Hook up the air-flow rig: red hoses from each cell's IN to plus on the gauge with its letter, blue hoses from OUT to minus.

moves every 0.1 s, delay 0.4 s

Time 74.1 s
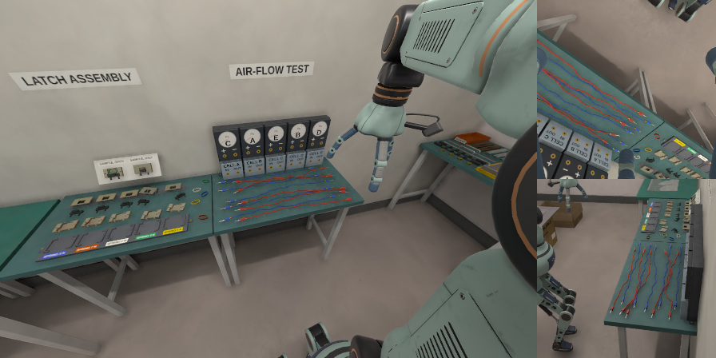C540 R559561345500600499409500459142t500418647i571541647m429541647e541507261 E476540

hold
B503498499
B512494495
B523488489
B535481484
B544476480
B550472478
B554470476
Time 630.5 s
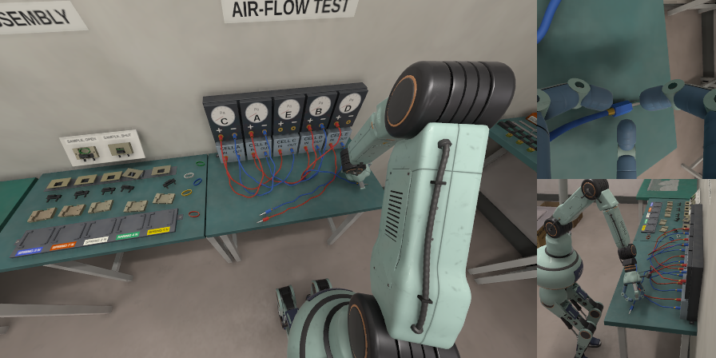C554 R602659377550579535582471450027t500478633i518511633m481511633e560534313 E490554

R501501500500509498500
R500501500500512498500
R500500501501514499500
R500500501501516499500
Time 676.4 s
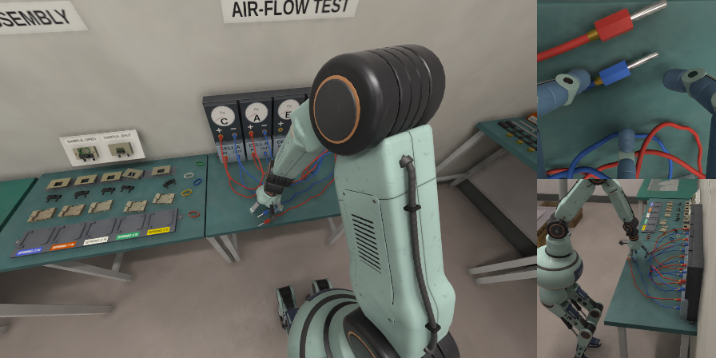C554 R494664342477597507409476534073t500456646i538522646m461522646e528527302 E490554

R500484501500500502500t500505496i494496493m506497493
R504481498495499504500t500510492i489493486m511494486
R506483496490498505500t500512487i490494487m510494487
R508490495486498506500t500510490i491495492m509495492
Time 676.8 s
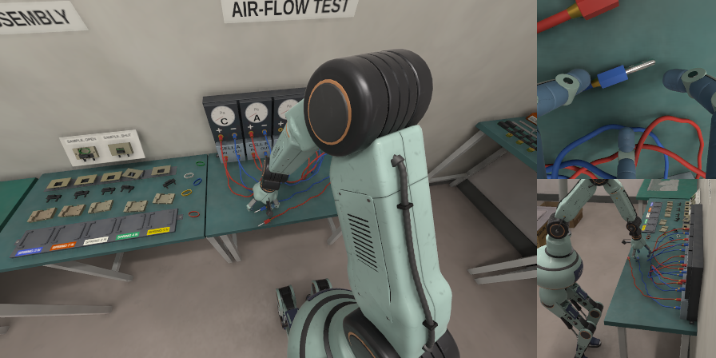C554 R491664345477597507409476534073t500456646i538522646m462522646e527528303 E490554

R508497493484499507500t500508494i491495498m509495498
R508502493484499508500i495497500m505497500
R509504493485499509500t500503499i495497500m505497500
R509505493485500509500t500505499i497498499m503498499
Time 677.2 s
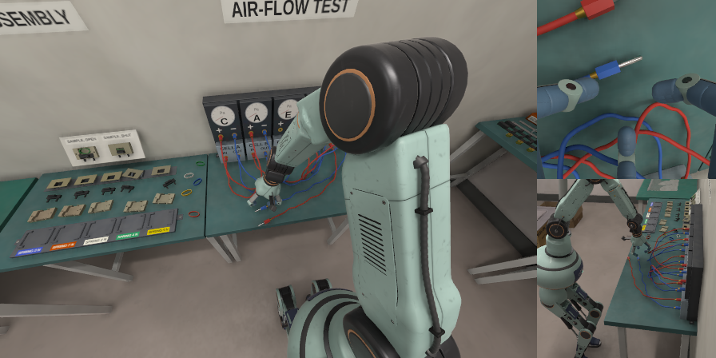C554 R493656344471596498410474535048t500467637i527516634m473516634e531525300 E490554

R509505493486500509500t500506500i497498500
R508505493488501508500t500500499i495497498m505497498
R508505494491501507500t500502500i499500500m501499500
R505503496495500504500t500501499i498499499m502499499
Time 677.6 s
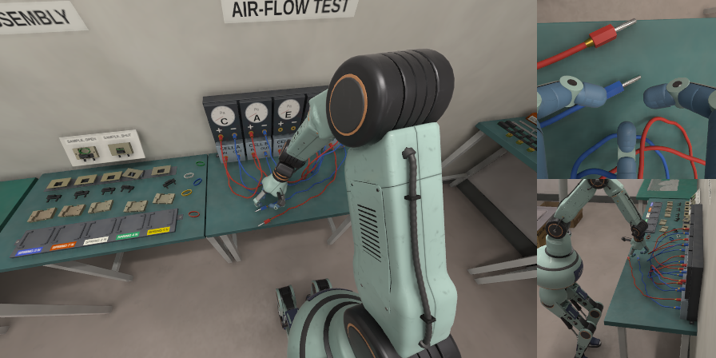C554 R496657340460589476413472540034t500473633i521512633m479512633e535529307 E490554

R501501498498500501500t500503501i501501501m499501501
Rt500502500
R500500500
R500501501500501500500i500499500m500499500
